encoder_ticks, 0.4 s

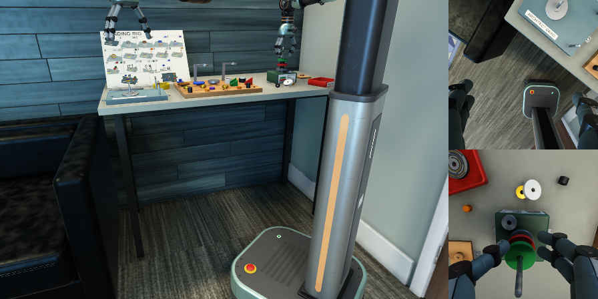R joints -2 52 80 -127 81 111, 398 -561 993, 0 -1 -100, 48 88 -1, 36, tips 0 -27 146, 12 26 146, -12 26 147. L joints 31 0 84 0 -115 90, 563 238 1105, 0 0 -100, 0 -100 0, 126, tips 0 75 145, 12 -74 147, -12 -74 147. Torso joints 941. Base. Camera -300 840 1124, 57 -72 -39, -79 -62 -1
2020,2643,2959,599,2974,3307,36,0,-27,146,12,26,146,-12,26,147,2404,2051,3007,2051,735,3071,126,0,75,145,12,-74,147,-12,-74,147,941,0,0,2048

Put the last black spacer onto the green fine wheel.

1932,2558,3062,510,2946,3529,24,0,-20,144,12,22,146,-12,22,146,2405,2052,3003,2051,737,3071,126,0,75,145,12,-74,147,-12,-74,147,941,0,0,2048
